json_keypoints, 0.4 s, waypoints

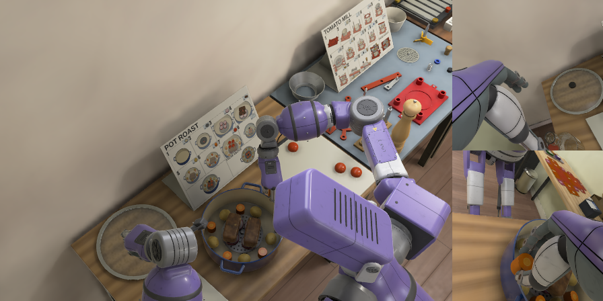R 443 -188 871, 0 0 -100, -67 74 0, 23, tips 15 27 124, 24 65 126, 6 64 125, -10 43 56. L 499 274 1168, 0 0 -100, -100 0 0, 96, tips 15 12 123, 23 -106 124, 6 -106 125, -10 -40 67. Base. Camera 86 533 2196, 35 -47 -81, -81 -59 -1
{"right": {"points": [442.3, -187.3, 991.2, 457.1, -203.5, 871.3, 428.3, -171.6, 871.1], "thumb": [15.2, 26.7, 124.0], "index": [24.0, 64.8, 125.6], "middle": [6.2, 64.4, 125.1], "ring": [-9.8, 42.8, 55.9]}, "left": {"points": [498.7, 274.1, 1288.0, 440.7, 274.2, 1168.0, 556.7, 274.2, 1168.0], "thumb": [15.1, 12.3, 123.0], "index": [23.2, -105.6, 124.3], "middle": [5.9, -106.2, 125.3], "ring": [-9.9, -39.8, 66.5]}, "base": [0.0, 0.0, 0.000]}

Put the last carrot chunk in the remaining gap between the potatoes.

{"right": {"points": [421.5, -147.9, 938.1, 432.0, -156.5, 818.0, 409.9, -139.4, 818.1], "thumb": [16.2, 36.0, 121.9], "index": [23.3, 59.9, 124.3], "middle": [6.2, 61.7, 124.1], "ring": [-9.8, 42.8, 55.8]}, "left": {"points": [498.6, 274.4, 1287.4, 440.6, 274.4, 1167.4, 556.6, 274.5, 1167.4], "thumb": [15.1, 12.0, 123.1], "index": [22.6, -105.7, 124.2], "middle": [5.5, -106.2, 125.3], "ring": [-9.9, -39.8, 66.4]}, "base": [0.0, -0.2, 0.000]}
